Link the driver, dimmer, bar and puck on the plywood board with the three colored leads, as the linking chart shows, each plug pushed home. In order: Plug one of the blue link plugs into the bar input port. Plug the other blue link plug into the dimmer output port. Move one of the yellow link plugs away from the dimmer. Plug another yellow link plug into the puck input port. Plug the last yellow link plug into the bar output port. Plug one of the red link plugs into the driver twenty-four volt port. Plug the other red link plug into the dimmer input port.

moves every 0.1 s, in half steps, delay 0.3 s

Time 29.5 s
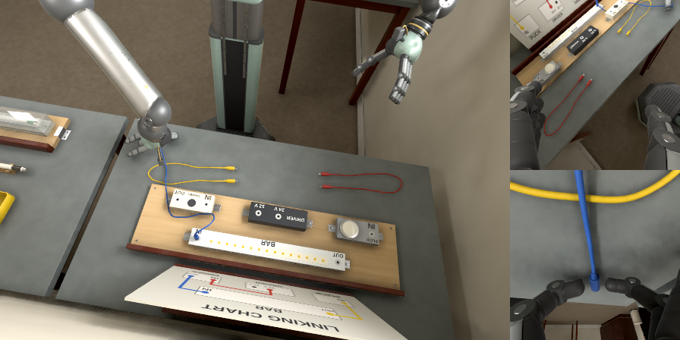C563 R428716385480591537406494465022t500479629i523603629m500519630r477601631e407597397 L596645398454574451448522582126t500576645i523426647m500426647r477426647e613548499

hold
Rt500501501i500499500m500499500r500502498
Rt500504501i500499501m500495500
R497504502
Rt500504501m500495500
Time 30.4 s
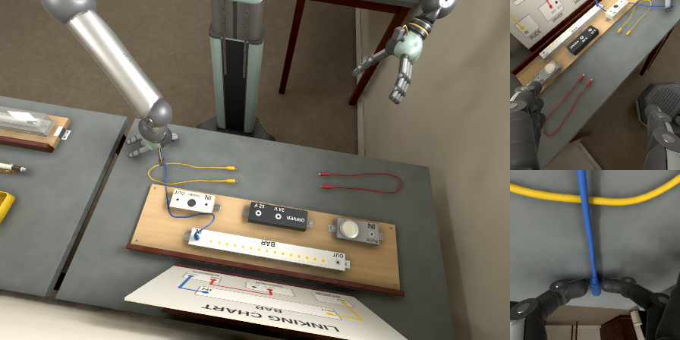C563 R428716385481591536407494465011t500483628i523604628m500512630r477600631e407597397 L596645398454574450448522582126t500576645i523426647m500426647r477426647e613549499

Rt500501500m500496498r500502498
Rt500505497i500496503m500489493r500499500
Rt500509495i500493506m500482488r500496503
Rt500510494i500494505m500483488r500494504
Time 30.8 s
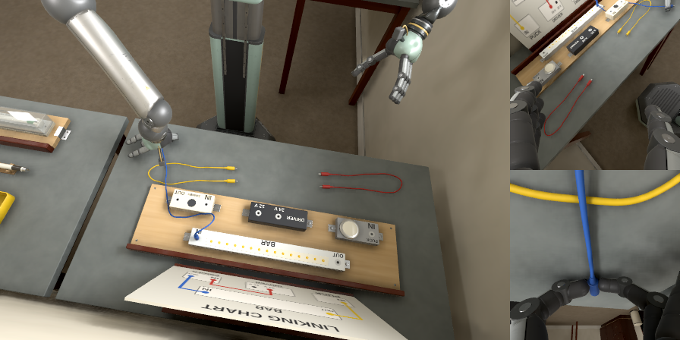C563 R428716385481591536407494465009t500485628i523603629m500511631r477600632e407597397 L596645398454574450448522582126t500576645i523426647m500426647r477426647e613549499

Rt500511494i500494505m500481488r500495503
Rt500512494i500494505r500498502
Ri500494505
Ri500494505r500501499
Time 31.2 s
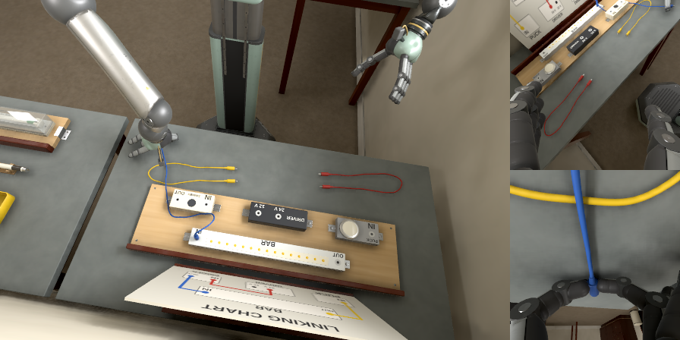C563 R428716385480591536407493465007t500485628i523601630m500510630r477589640e407597397 L596645398454574451448522582126t500576645i523426647m500426647r477426647e613549499

hold
Ri500494505r500498501
R498498504r500496502
R498490504r500495503
R499484503i500494505r500495503
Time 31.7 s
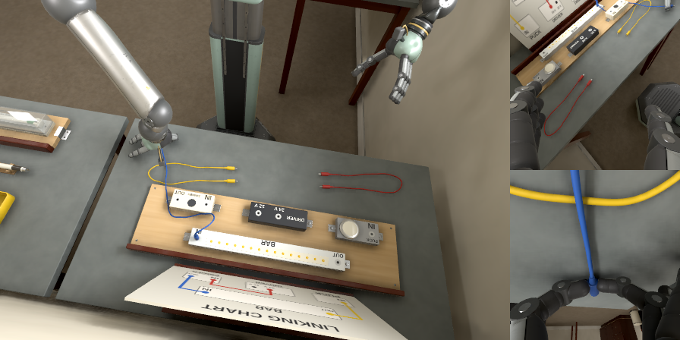C563 R428716385480591536407493465007t500485628i523601631m500509630r477589640e407597397 L596645398454574450448522582126t500576645i523426647m500426647r477426647e613548499

R499480503t500510495i500494505m500483489r500496502
R499476503t500506497i500493505m500488493
R498474501t500505498i500493505m500491495r500498501
R498484501r500498501
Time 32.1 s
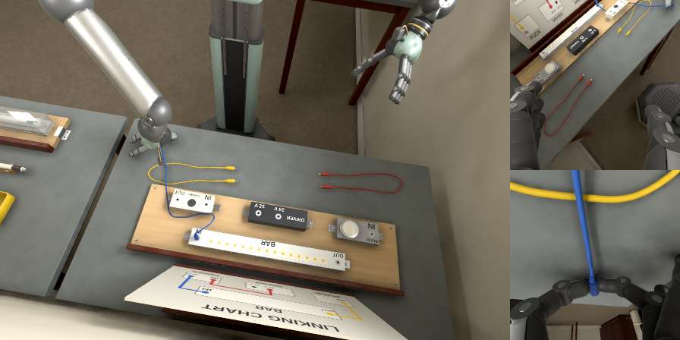C563 R428714385480591536407493465006t500485628i523596635m500510631r477584643e406594397 L596645398454574451448522582126t500576645i523426647m500426647r477426647e613548499

Ri500496502r500498501
Rt500505497i500499501
Ri500499501
R498496504t500506496i500498501m500489493
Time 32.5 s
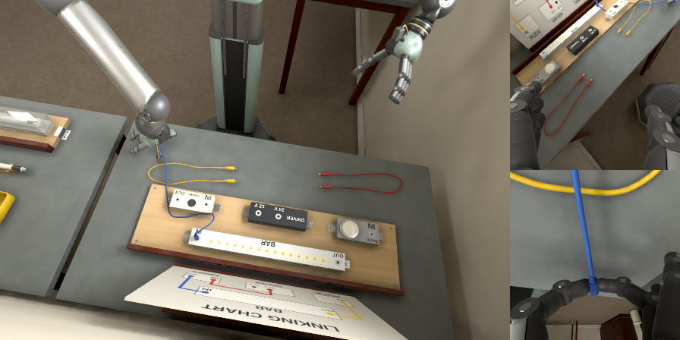C563 R428710385480591536406494465007t500485629i523588641m500510631r477581644e405592397 L596645398454574450448522582126t500576645i523426647m500426647r477426647e613548499

R499482503t500509495i500501499m500484490
R500466500497504499500t500510494m500484489
R503456498494514502500t500511494m500482489r500499500
R507452496489526502500i500505497
R510454493481546503500
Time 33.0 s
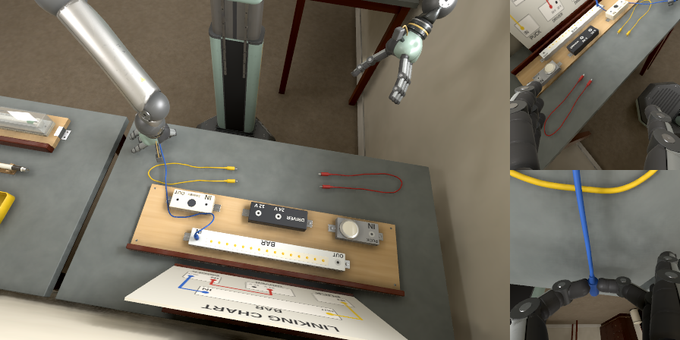C563 R428706385481591536406494466006t500485628i523584643m500509631r477580644e403589397 L596645398454574451448522582126t500576645i523426647m500426647r477426647e613548499

R512462492476562504500r500499500
R512468492475574502500
R512472490476582499500
R511476488479586497500t500512493m500481487
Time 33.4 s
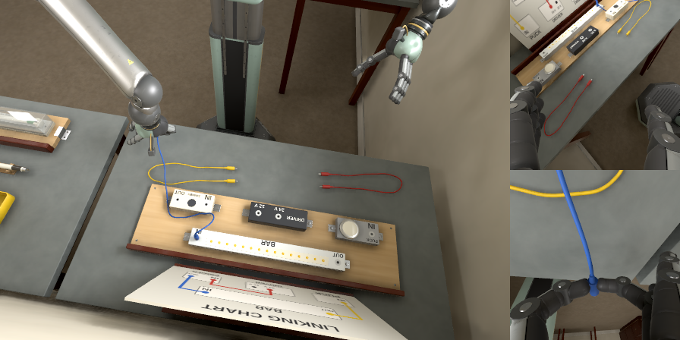C563 R430698383488595530401489493006t500485629i523588641m500509631r477579645e393584401 L596645398454574451448522582126t500576645i523426647m500426647r477426647e613548499

R513478487482586495500t500514491m500478483
R514480484485586491500t500516489m500475480
R514482484488586489500t500518488m500472477
R514484481492588484500t500520486m500470474
